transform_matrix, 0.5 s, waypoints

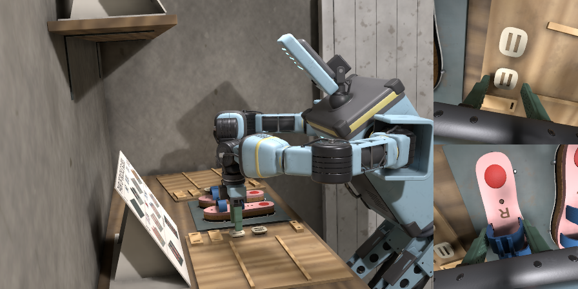R 511 -97 71, 1 0 -100, -2 100 0, 57. L 551 208 51, 0 0 -100, 0 100 0, 56. Base. Camera 793 1574 559, -14 -97 -19, -99 16 -6
right matrix: -1.000 -0.015 0.006 0.511 -0.015 1.000 0.003 -0.097 -0.006 0.002 -1.000 0.071; gripper: 0.057
left matrix: -1.000 0.002 0.005 0.551 0.002 1.000 -0.002 0.208 -0.005 -0.002 -1.000 0.051; gripper: 0.056
base: 0.000 0.000 0.000

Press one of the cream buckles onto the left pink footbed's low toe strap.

right matrix: -1.000 -0.015 0.006 0.511 -0.015 1.000 0.002 -0.097 -0.006 0.001 -1.000 0.057; gripper: 0.048
left matrix: -1.000 0.002 0.005 0.551 0.002 1.000 -0.002 0.208 -0.005 -0.002 -1.000 0.028
